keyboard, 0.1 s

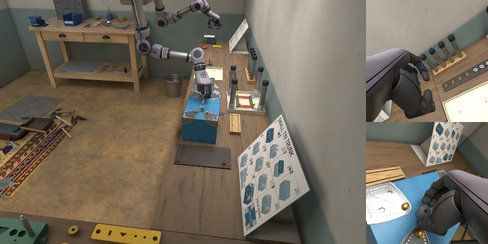R 127 649 1268, -2 100 -1, 34 0 -94, 30, tips 15 24 124, 22 69 126, 5 69 125, -11 40 65, -27 38 59. L 244 460 1993, 5 100 0, -100 5 5, 7, tips 15 -31 108, 22 -62 109, 5 -43 74, -11 -40 66, -27 -38 59. Base. Camera 1623, 0 55 84, 100 0 0

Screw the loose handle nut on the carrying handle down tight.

R> r1 q1 x1 ring 0 0 1
